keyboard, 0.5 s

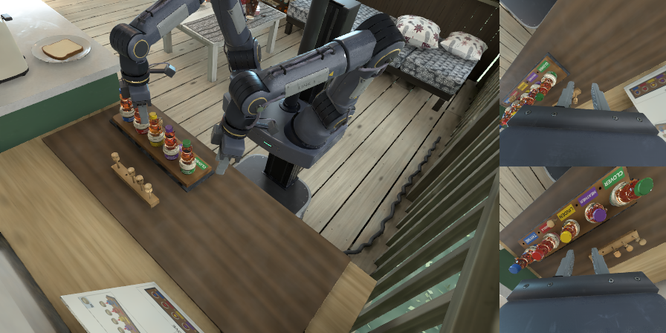R -235 600 679, 0 100 1, 36 1 -93, 34. L 1 577 498, -20 98 -2, 7 0 -100, 34. Base. Camera 1577, 10 75 65, 99 -13 0

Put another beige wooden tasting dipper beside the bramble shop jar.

R> a20 f60 s104 e14 L> s1
